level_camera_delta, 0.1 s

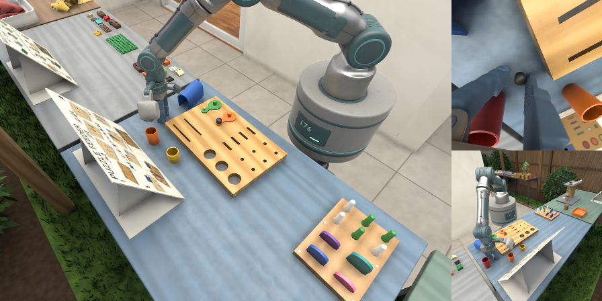R -245 716 733, -3 99 -13, -8 -13 -99, 32. Base. Camera 729, 1 78 63, 100 -1 0

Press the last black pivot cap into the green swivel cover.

R501501500500500500481 B500500500
